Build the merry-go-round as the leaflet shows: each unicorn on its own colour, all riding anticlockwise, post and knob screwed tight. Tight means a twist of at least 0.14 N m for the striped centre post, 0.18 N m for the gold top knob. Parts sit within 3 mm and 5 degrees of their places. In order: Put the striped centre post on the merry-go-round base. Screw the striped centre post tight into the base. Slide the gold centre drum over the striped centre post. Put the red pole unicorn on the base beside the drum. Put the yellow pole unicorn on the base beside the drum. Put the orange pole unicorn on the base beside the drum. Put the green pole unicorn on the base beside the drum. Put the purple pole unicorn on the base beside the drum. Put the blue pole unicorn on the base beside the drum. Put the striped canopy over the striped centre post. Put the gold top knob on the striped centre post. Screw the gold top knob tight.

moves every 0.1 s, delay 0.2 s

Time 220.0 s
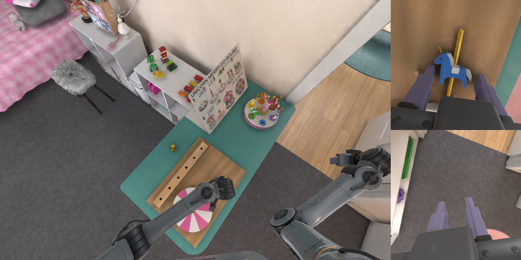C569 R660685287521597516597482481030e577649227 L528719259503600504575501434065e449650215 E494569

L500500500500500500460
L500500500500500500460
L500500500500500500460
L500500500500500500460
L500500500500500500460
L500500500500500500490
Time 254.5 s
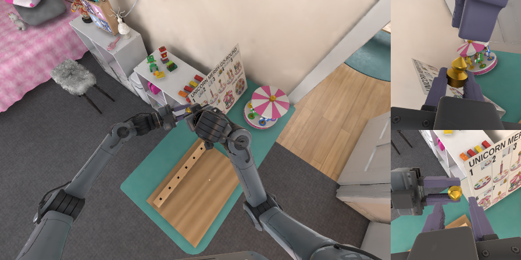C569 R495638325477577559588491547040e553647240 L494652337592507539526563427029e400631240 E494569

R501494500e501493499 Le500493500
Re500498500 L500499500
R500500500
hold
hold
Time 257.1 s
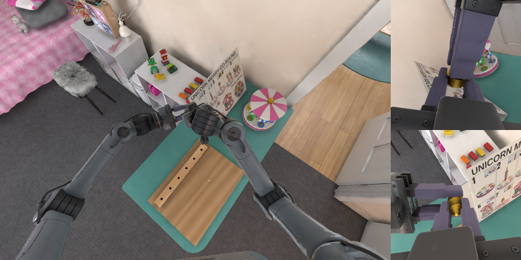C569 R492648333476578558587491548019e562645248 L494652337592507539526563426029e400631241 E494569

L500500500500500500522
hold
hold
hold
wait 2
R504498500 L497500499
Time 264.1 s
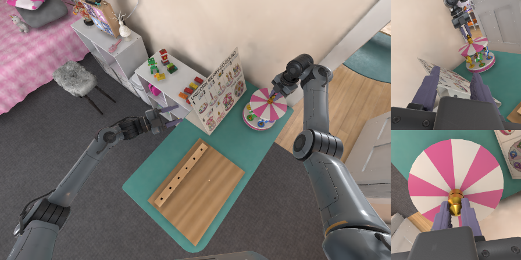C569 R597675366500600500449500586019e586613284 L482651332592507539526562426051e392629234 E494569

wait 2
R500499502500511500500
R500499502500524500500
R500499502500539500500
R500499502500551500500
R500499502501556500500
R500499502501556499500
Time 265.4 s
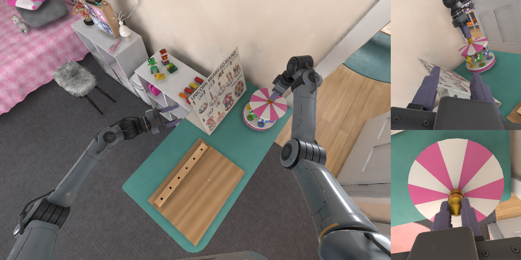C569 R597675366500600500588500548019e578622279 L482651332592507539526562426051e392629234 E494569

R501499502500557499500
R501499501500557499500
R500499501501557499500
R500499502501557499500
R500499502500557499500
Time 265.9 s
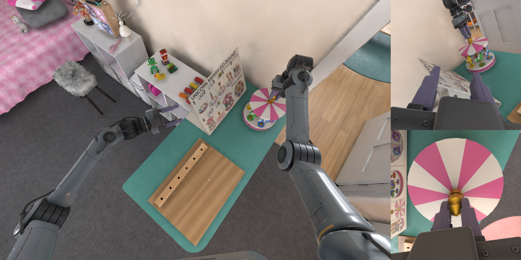C569 R597675366500600499584500445019e576622279 L482651332592507539526563426051e392629234 E494569

R500499502500557499500
R500499501500556499500
R500499501500556500500
R500499502500557500500
R500499502500557499500
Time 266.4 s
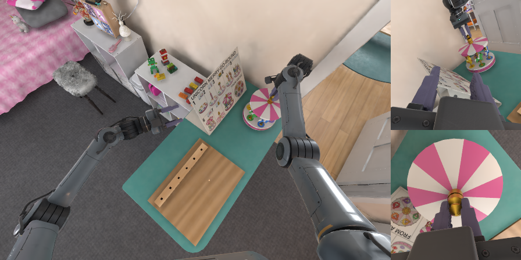C569 R597675366500600499503499400019e574617283 L482651332592507539526563426051e392629234 E494569

R500499502500556499500
R500499502501557499500
R500499502501555499500
R500499502500544500500
R500499502500531500520
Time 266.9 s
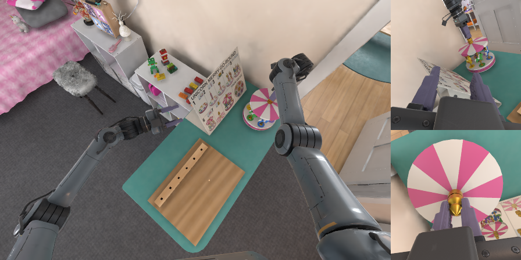C569 R597675366500600499414500449019e570607291 L482651332592507539526562426051e392629234 E494569

R500499502501516499500
hold
R500499501500501500500
hold
hold
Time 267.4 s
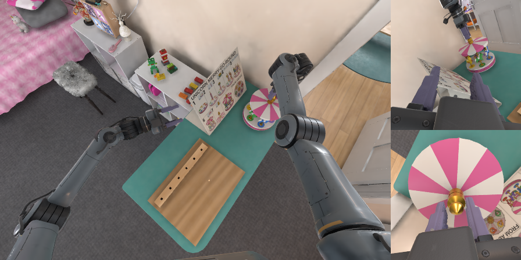C569 R597675367501600500401500485039e569604292 L482651332592507539526563426051e392629234 E494569

R499500500500498500500
R499500500500489500500
R500501500500477500500
R501502500500462500500
R500502500500450501500
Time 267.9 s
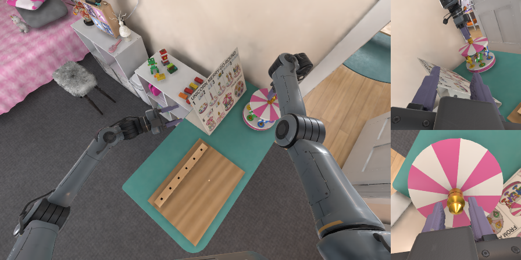C569 R597675367500600499404500474039e570605292 L482651332592507539526563426051e392629234 E494569

R500502500500446501500e506522486
R500502500500445500500
R501502499500444500500
R500502500500444501500
R500502500500445501500
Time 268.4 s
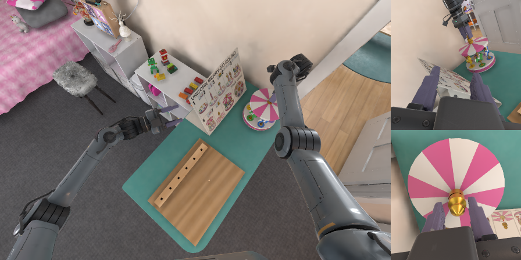C569 R597676367501600499466500406039e573615285 L482651332592507539526563426051e392629234 E494569

R500502500500445500500
R501502500500445500500
R500502500500445501500
R500501501500445501500
R500502500500445500500
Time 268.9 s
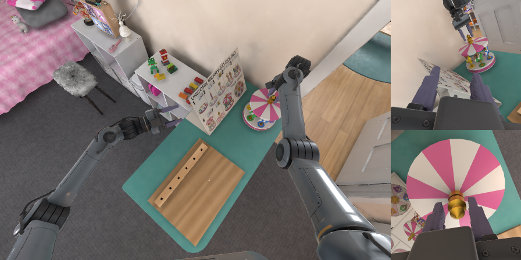C569 R597677367501600499566499425039e576621280 L482651332592507539526563426051e392629234 E494569

R500502500500445500500
R500502500500445501500
R500502500500445501500
R500502500500445500500
R500502500500445500500
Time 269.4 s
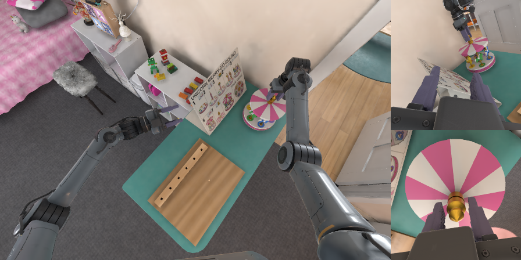C569 R597678367501600500595499531039e578622278 L482651332592507539526563426051e392629234 E494569

R500501500500445501500
R500501501500445501500
R500501501500445500500
R500502500500445500500
R500502500499447500500
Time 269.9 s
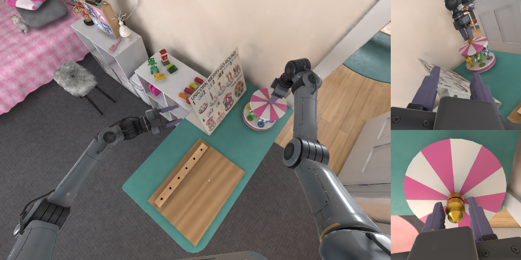C569 R597679367501600500519500598039e583618281 L482651332592507539526563426051e392629234 E494569

R500501500499458500500
R500500500500471501461
R500501499500484501500
R500501499
hold
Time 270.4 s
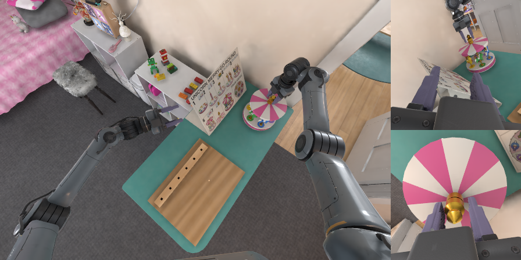C569 R597680367500600500453500588039e587611284 L482651332592507539526563426051e392629234 E494569

hold
hold
R500499501500502500500
R500499501500511500500
R500499501501523500500
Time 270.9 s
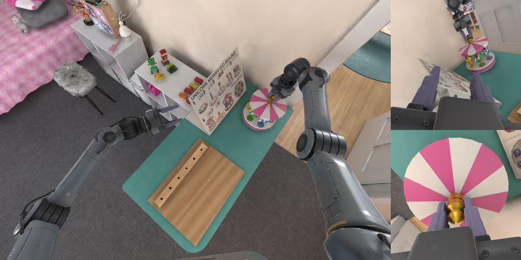C569 R597680366500600499453501588028e587611284 L482651332592507539526562426051e392629234 E494569

R500499501501538500500
R500499502500547500500
R500499502500532500500
hold
hold
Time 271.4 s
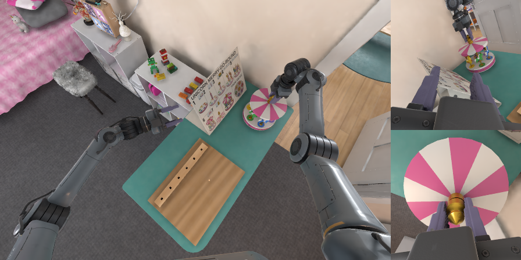C569 R597680366500600500511500599028e584616282 L482651332592507539526562426051e392629234 E494569

hold
R500499502501524499500
R500499502501548499500
R500499502501555500500
R500499502501555500500
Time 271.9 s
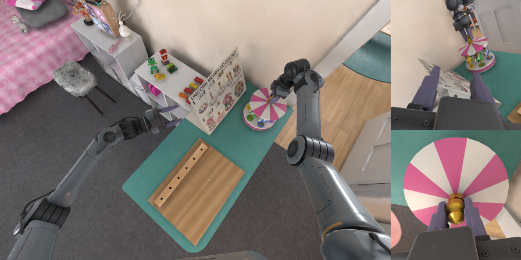C569 R597680366500600500555500584028e582619280 L482651332592507539526562426051e392629234 E494569

R500499502500556499500
R500499502500557499500
R500499502501556499500
R500499502501556499500
R501499502501556499500
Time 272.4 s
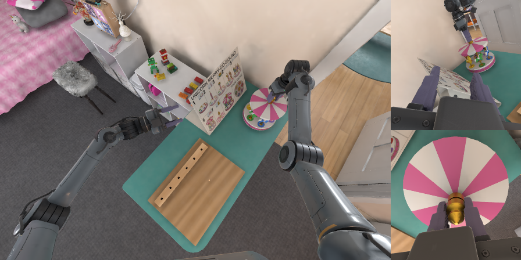C569 R597680366500600499600500494028e578623278 L482651332592507539526562426051e392629234 E494569

R501499502500556499500
R501499502500556499500
R501499502500556499500
R501499502500556499500
R501499502500556499500
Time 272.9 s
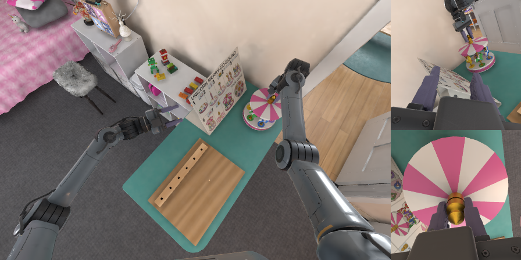C569 R597680366499600500543500410028e575621280 L482651332592507539526562426051e392629234 E494569

R501499502500556499500e492482515
R501499502500556499500
R501499501499556499500
R501499501499556499500
R501499501500556500500
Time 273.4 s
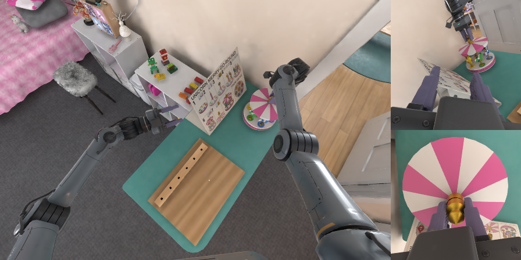C569 R597680366500600500442500418028e571612287 L482651332592507539526563426051e392629234 E494569

R501498501500554500500
R500498501500544500500
R500498501500531500511e500492504
R500498501500516500500
hold
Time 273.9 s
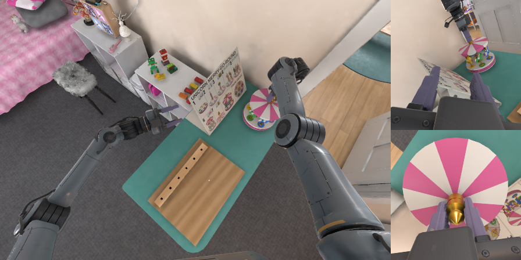C569 R597680366500600500401500484028e569604292 L482651332592507539526562426051e392629234 E494569

hold
hold
hold
R500501499500498500500
R501501500500489500500
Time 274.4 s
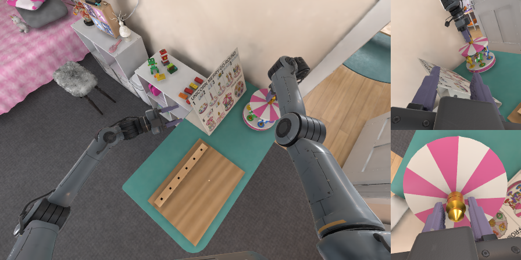C569 R597679367500600500401500485039e569603292 L482651332592507539526563426051e392629234 E494569

R500501500500477500500
R501500500500462500500
R500500499499451500500
R500500500500446500500
R500501500500444500500e505523486
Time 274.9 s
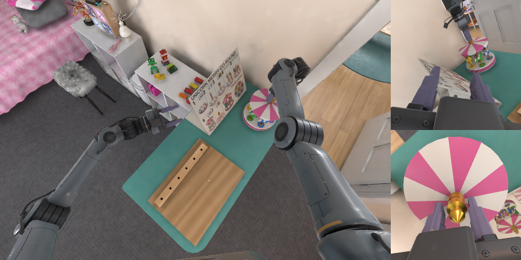C569 R597679367500600499430500428039e570607290 L482651332592507539526563426051e392629234 E494569

R500501500500444500500
R500500499500445501500
R500499500500445501500
R500500500500445500500
R500501500500445500500
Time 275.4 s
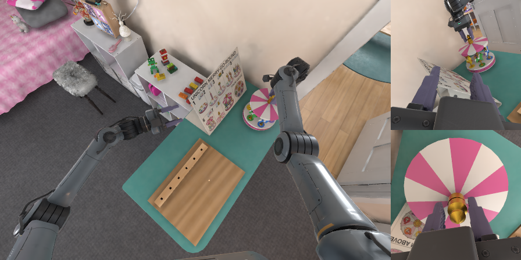C569 R597679367501600499529499404039e573618283 L482651332592507539526563426051e392629234 E494569

R500501500500445501500
R500500500500445501500
R501500500500445500500
R500500500500445500500
R500500500500445501500
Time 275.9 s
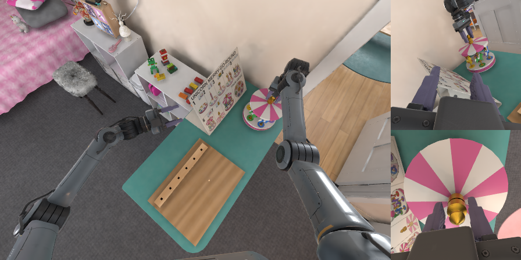C569 R597679367501600500598499479039e576622279 L482651332592507539526563426051e392629234 E494569

R500500501500445501500
R500500501500445500500
R500500500500445500500
R500500499500445500500
R500499500500445501500
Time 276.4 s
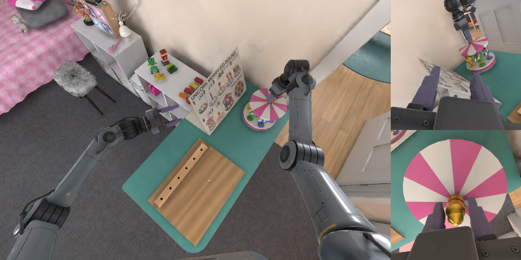C569 R597680367501600500566499575039e580621279 L482651332592507539526563426051e392629234 E494569

R500499501499445501500
R500500501500445500500
R500500500500447500500
R500500499500458501500
R500499500500471501461
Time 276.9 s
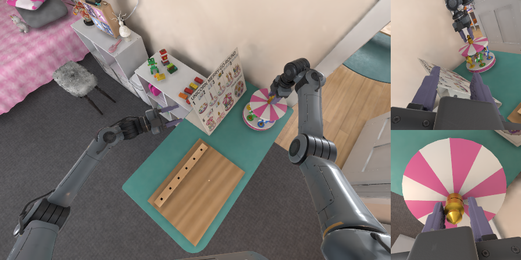C569 R597680367501600500478500598039e585615282 L482651332592507539526563426051e392629234 E494569

R500500500500484500500
hold
hold
hold
hold
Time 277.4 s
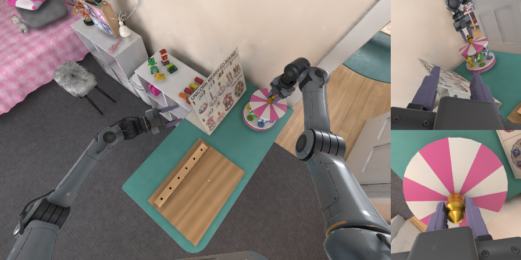C569 R597679367500600500451500587029e587612284 L482651332592507539526562426051e392629234 E494569

R499500501500502500500
R499500501500512500500
R499500501500524500500
R499500501500538500500
R499500501500550500500
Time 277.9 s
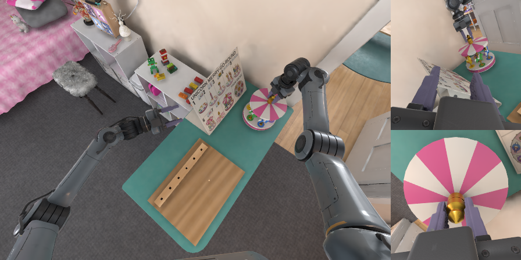C569 R597679366500600500468500595029e586613283 L482651332592507539526562426051e392629234 E494569

R499500502500555500500
R499500502501557500500
R499500502501557500500
R499500502501553500500
R500500502501533500500
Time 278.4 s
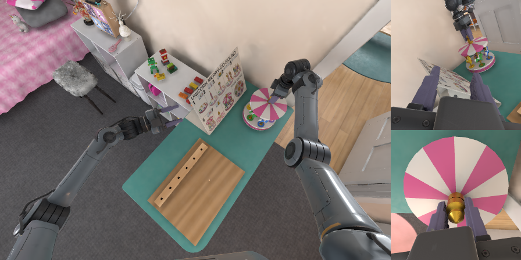C569 R597679366500600499562500578029e581620279 L482651332592507539526562426051e392629234 E494569

R500499502501512500500
hold
hold
R500499503501525500500
R500499503501548499500
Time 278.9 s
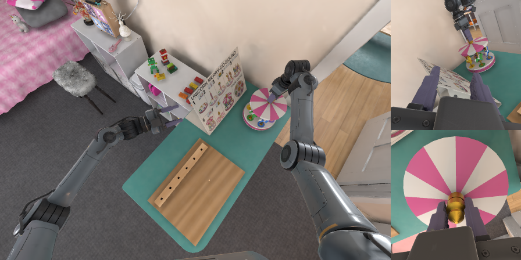C569 R597679366500600499582500557029e579622279 L482651332592507539526562426051e392629234 E494569

R500499503501556499500
R500499503501557499500
R500499503501556499500
R501499503501556499500
R501499503501557499500
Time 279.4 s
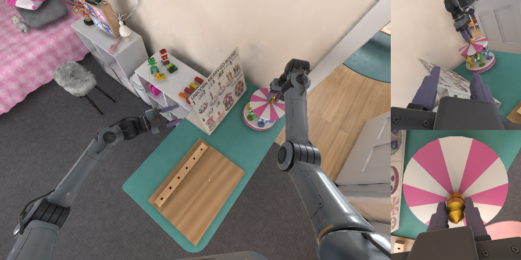C569 R597680366500600499589500454029e576622279 L482651332592507539526562426051e392629234 E494569

R501499503501557499500
R501499502501557499500
R501499502500557499500
R501499502500557499500e492481515
R501499502500557499500
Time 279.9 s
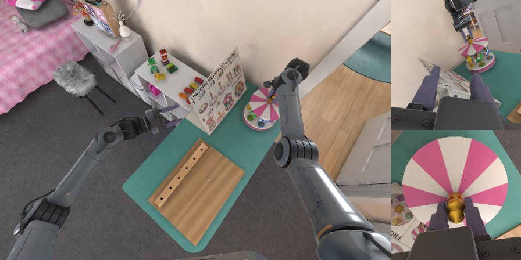C569 R597680366500600499503499400029e573618283 L482651332592507539526562426051e392629234 E494569

R501499502500557499500
R501499501500557499500
R501499501500556499500
R501499501500554499500
R501499501500544500500
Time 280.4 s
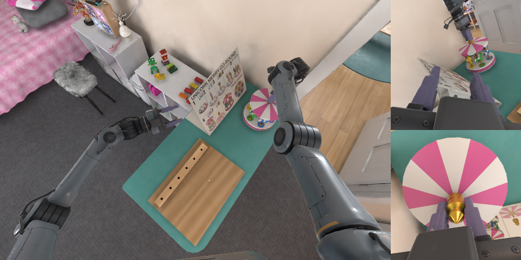C569 R597680367500600499414499448029e570607291 L482651332592507539526563426051e392629234 E494569

R501499501500532500510
R500499501500517499500
hold
R500499501501501500500
hold
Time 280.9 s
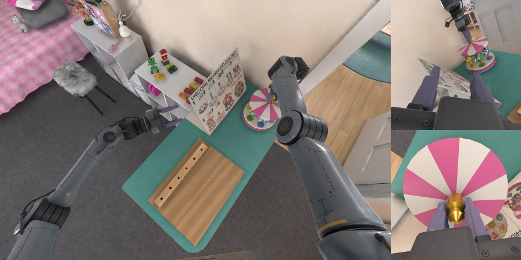C569 R597680367500600499401500485034e570602293 L482651332592507539526562426051e392629234 E494569

R500501499
hold
hold
R500500500500489500500
R500500500499476500500e501509496
R501500500499462500500
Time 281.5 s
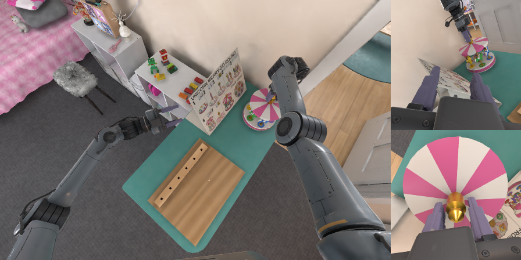C569 R597680367500600500402500479039e569603293 L482651332592507539526563426051e392629234 E494569

R501500499500451500500
R500500500500445501500
R499501500500444501500
R500500500500445500500
R500500499500445500500
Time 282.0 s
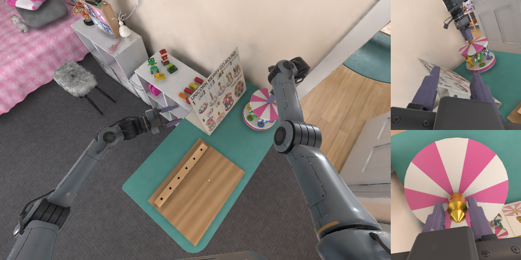C569 R597679367500600499448499415039e571612288 L482651332592507539526563426051e392629234 E494569

R500500500500445501500
R500500500500445501500
R500500500500445500500
R500501500500445500500
R501501500500445501500
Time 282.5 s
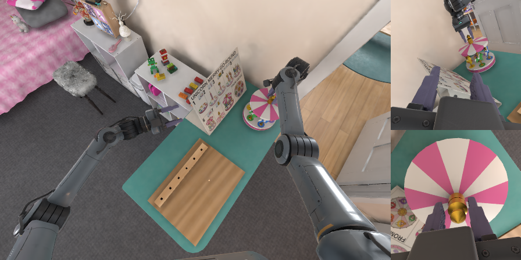C569 R597679367501600499558499418039e574620281 L482651332592507539526563426051e392629234 E494569

R501500500500445501500
R500499500500445501500
R499500500500445500500
R500500500500445500500
R500500500500445501500
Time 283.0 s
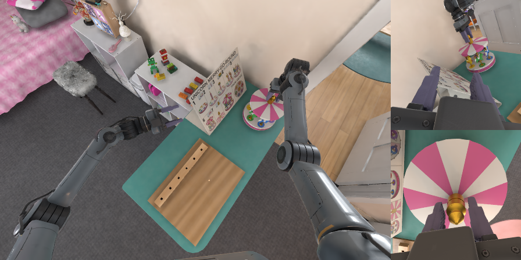C569 R597679367501600500600499500039e577623278 L482651332592507539526563426051e392629234 E494569

R500500501500445501500
R500500501500445500500
R500500500500444500500
R500500500500445501500
R500500500500445501500
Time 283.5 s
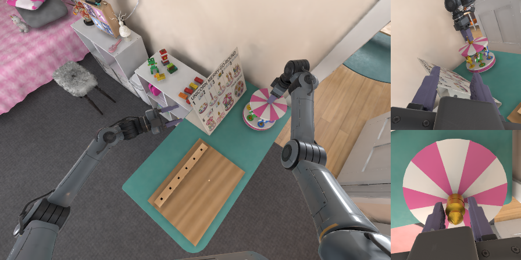C569 R597679367501600500549500587039e581620280 L482651332592507539526563426051e392629234 E494569

R500499500500447500500
R500500500500457500500
R500500500499470500461
R500500499499485500500
hold
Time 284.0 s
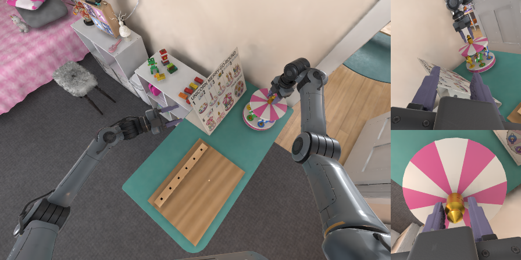C569 R597680367500600500459500591039e586613284 L482651332592507539526563426051e392629234 E494569

hold
hold
hold
R500500501501502501500
R500500501501511500500
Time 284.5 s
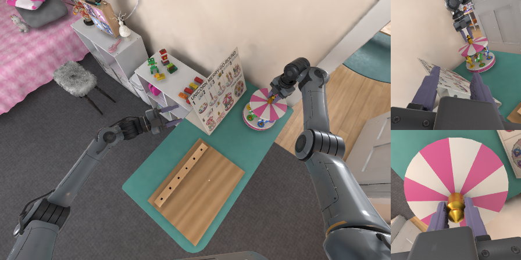C569 R597679366500600499452501588029e587612284 L482651332592507539526563426051e392629234 E494569

R499500501501523500500
R499500501501536500500
R500500502501547500500
R500500502501552500500
R500500502501553500500
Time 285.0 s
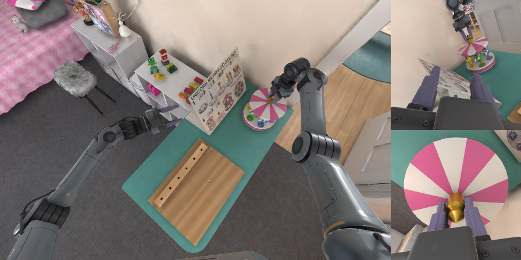C569 R597679366500600499492501600028e584616282 L482651332592507539526562426051e392629234 E494569

R500500502501552500500
R500500502501552499500
R500500502501553499500
R500500502501553499500
R500500502501553499500
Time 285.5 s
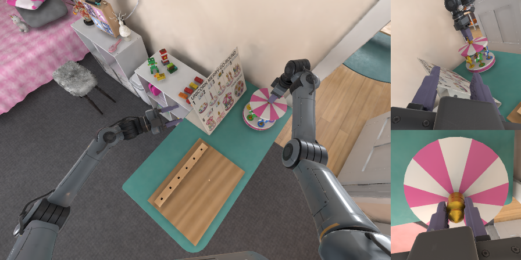C569 R597679366500600499585501553028e579622279 L482651332592507539526562426051e392629234 E494569

R500500502501553499500
R500500503501552499500
R501500503501552499500
R501500502501553499500
R501500502500553499500
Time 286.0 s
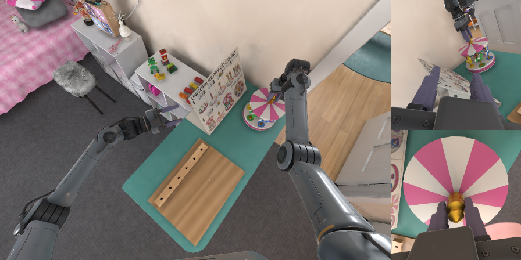C569 R597679366499600499591500458028e576622279 L482651332592507539526562426051e392629234 E494569

R501500502500553499500
R501500502500553498500
R501500502500552499500
R501500502500552499500
R501500502500553499500
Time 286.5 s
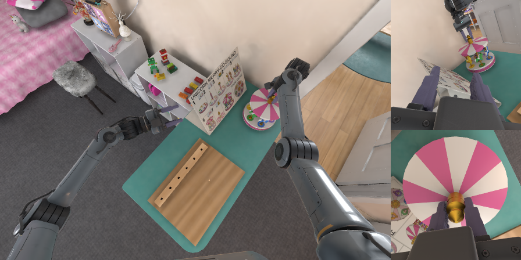C569 R597679366500600499524499403028e573618283 L482651332592507539526562426051e392629234 E494569

R501500501500552499500
R501500501500548499500
R501500501500543500500
R500499501500537500500
R500499501500532499500
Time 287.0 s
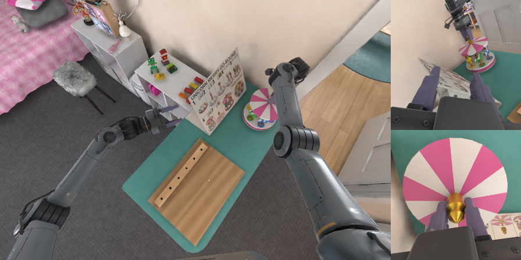C569 R597680366500600499437499422030e570609289 L482651332592507539526562426051e392629234 E494569

R501499501500527499500
R501499501500524500500
R501499500500521500500
R501499500500518500500
R500499500500516500500
